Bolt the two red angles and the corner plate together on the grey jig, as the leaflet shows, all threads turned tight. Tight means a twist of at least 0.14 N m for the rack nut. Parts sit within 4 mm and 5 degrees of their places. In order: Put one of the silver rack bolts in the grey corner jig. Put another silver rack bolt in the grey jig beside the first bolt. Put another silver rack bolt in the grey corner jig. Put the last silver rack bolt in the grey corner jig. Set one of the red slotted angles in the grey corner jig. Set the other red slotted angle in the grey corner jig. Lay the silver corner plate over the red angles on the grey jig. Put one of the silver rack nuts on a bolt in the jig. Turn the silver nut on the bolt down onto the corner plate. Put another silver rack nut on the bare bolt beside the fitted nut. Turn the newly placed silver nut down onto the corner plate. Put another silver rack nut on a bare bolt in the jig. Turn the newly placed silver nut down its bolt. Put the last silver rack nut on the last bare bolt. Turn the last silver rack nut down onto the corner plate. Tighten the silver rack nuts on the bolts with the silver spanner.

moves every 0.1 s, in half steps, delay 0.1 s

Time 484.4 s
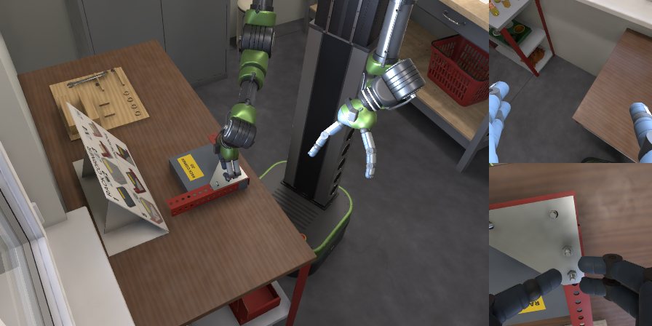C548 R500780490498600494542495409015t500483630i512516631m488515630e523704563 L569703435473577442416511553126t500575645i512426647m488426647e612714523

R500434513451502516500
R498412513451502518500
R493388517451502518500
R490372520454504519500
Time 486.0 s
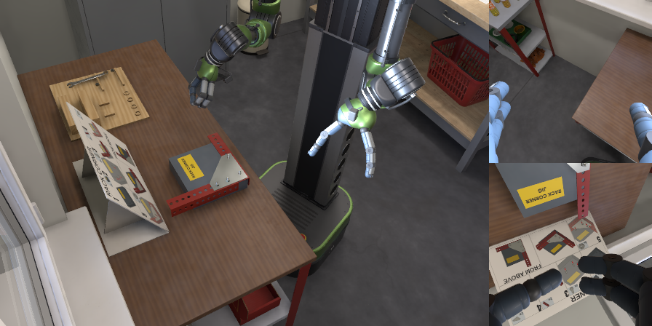C548 R472734519463576447543464417015t500483630i512516631m488515630e531715609 L569703435473577442416511553126t500575645i512426647m488426647e612714523

R396500606533516512500
R395500604534514506500
R394500607528512503500
R396500606522512501500
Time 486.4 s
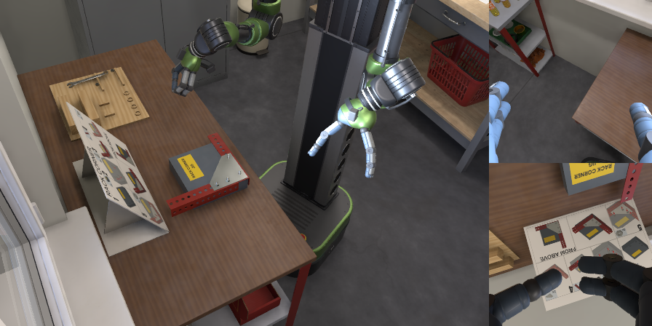C548 R456734535454581464538481410015t500483630i512516631m488515630e531715608 L569703435473577442416511553126t500575645i512426647m488426647e612714523

R398506605514510504500
R403510602506508506500
R422518583503504508500
R446522560498502507500
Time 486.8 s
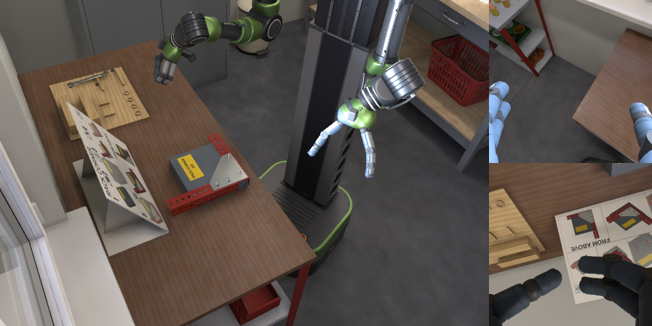C548 R442734548452584473534490407015t500483630i512516631m488515630e530715607 L569703435473577442416511553126t500575645i512426647m488426647e612714523

R469518533
hold
R496504506
hold
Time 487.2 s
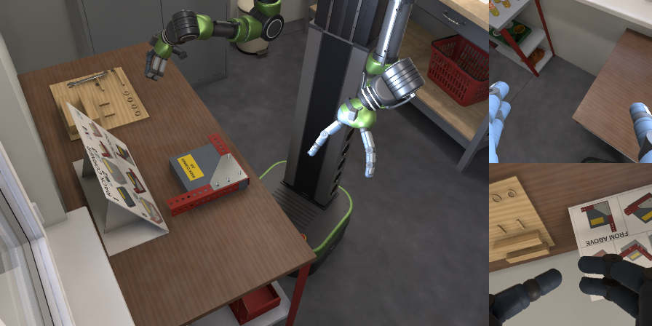C548 R433737558449582473534490406015t500483630i512516631m488515630e531715608 L569703435473577442416511553126t500575645i512426647m488426647e612714523

hold
hold
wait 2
R501502502 L501500502
R501508502e497510499 L501508502e499510498
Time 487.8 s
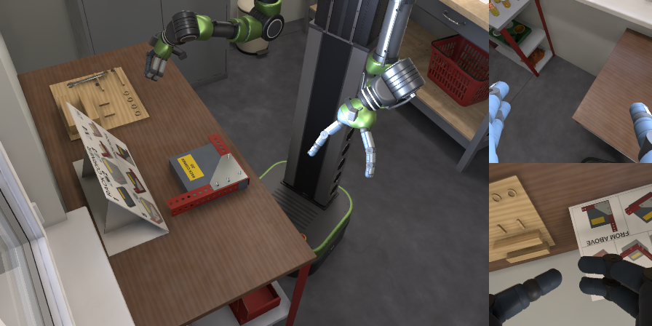C548 R433738558449582473533490406015t500483630i512516631m488515630e531715608 L569703435473577442416511553126t500575645i512426647m488426647e612714523

R501520502e497522499 L501520502e499522498
R501534502e497536499 L501534502e499536498
R501546502e499548498 L501546502e500548500
R501558502e500554500 L503560501e501556504
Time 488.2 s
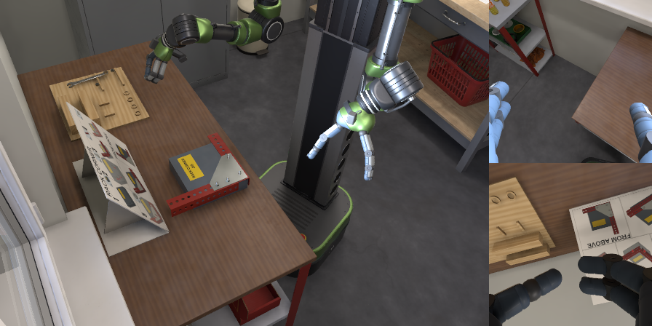C548 R432741558449582473533490406015t500483630i512516631m488515630e531718608 L569706435473577442416511553126t500575645i512426647m488426647e612717523

R501568502e503558501 L503568501e503560508
R501568502e501560502 L503566503e502560506
R501566502e501560502 L501566504e501560504
R503562503e500560500 L501562504e501560502
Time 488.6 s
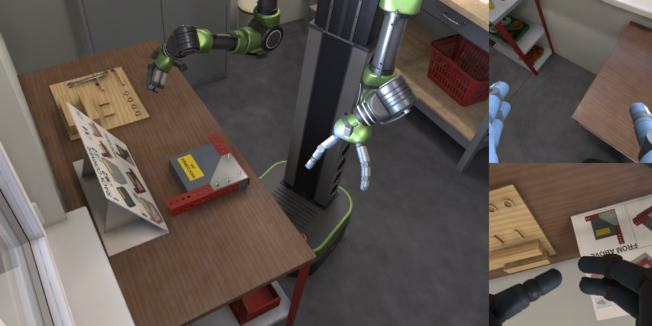C548 R432751558449582473533490406015t500483630i512516631m488515630e531726608 L569716435473577442416511553126t500575645i512426647m488426647e613725524

R503558503e500560500 L501560502e500560500
R503558501e500560500 L501558502e499560498
R501560502e499560498 L501560502e499560498
R501558502e497560499 L503558501e499560498
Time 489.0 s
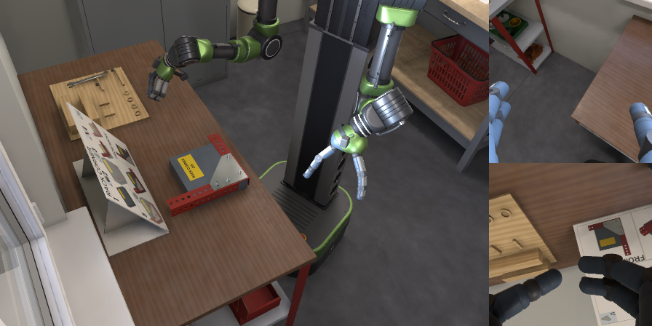C548 R433759558449582473533490406015t500483630i512516631m488515630e532735608 L569725435473577442416511553126t500575645i512426647m488426647e613734524

R501560502e497560499 L503558501e499560498
R501556502e497560499 L503556501e499560496
R501558502e497560499 L501556502e499560498
R501558502e497560499 L501558502e499560498
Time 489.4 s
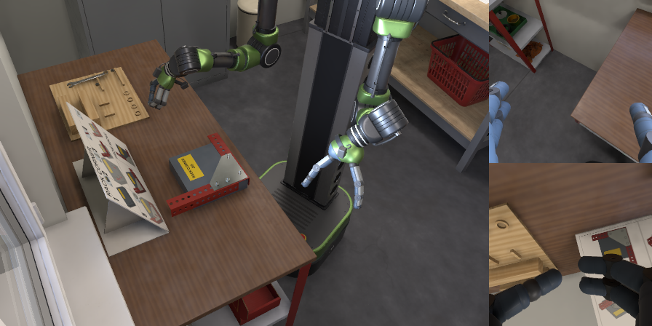C548 R432768558449582473533490406015t500483630i512516631m488515630e532744608 L569734435473577442416511553126t500575645i512426647m488426647e613743524

R501558502e497560499 L501558502e499560498
R503560501e500560500 L501560502e500560500
R503560501e500560500 L501560502e500560500
R503558501e499560498 L501558502e500560500
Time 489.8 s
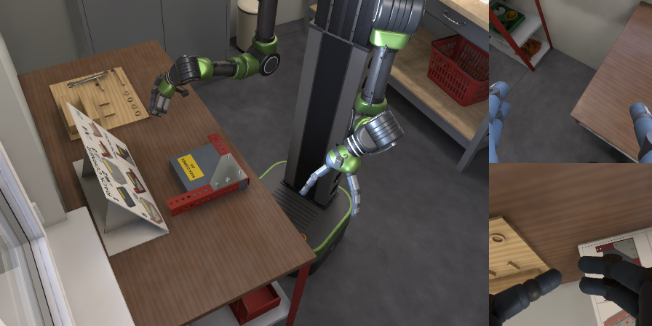C548 R432777558449582473533490406015t500483630i512516631m488515630e531753608 L569743435473577442416511553126t500575645i512426647m488426647e613752524

R501556502e497560499 L501556502e499560498
R501556502e497560499 L501556502e499560498
R501552502e497560497 L503552501e498560494
R501546502e497560497 L503544501e499558490
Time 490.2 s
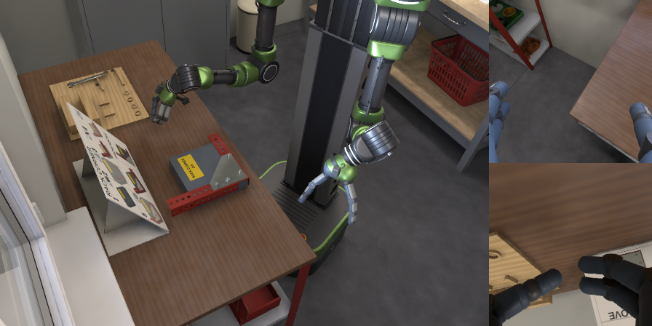C548 R432787558449582473533490406015t500483630i512516631m488515630e531762608 L569753435473577442416511553126t500575645i512426647m488426647e613761524

R501532502e497546497 L503532501e499544490
L501518502
R501508502 L501508502
hold
